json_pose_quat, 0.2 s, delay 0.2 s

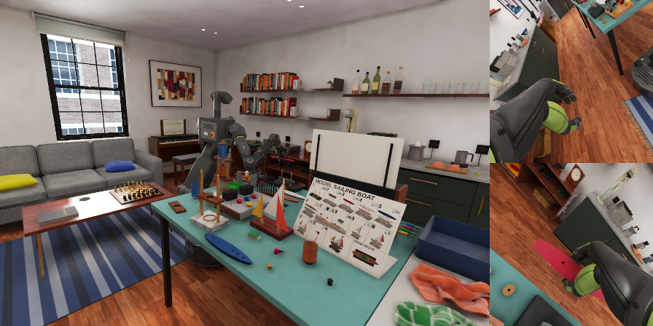R 315 -487 967, 8 -9 -99, 99 11 7, 26, tips 15 25 124, 23 67 125, 6 66 125, -10 43 56, -22 42 51. L 586 299 1029, 1 -1 -100, -11 99 -1, 37, tips 15 -21 124, 24 -72 126, 7 -73 125, -10 -40 66, -21 -39 60. Base. Camera -1296 -1570 1404, 71 66 -24, 68 -73 3
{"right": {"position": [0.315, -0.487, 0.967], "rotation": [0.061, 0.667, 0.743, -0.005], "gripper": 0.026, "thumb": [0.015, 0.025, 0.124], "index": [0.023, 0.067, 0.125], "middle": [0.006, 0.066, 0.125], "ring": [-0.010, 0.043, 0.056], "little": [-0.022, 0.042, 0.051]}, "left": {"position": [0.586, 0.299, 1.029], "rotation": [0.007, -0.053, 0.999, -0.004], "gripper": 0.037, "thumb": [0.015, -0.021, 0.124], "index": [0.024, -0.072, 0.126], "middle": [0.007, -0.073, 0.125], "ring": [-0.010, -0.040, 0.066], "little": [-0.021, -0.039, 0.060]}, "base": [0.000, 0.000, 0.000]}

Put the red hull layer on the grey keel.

{"right": {"position": [0.258, -0.570, 0.959], "rotation": [0.074, 0.712, 0.699, -0.010], "gripper": 0.011, "thumb": [0.016, 0.032, 0.123], "index": [0.023, 0.062, 0.124], "middle": [0.006, 0.063, 0.124], "little": [-0.021, 0.041, 0.051]}, "left": {"index": [0.023, -0.072, 0.126], "ring": [-0.010, -0.041, 0.066], "little": [-0.021, -0.039, 0.059]}}
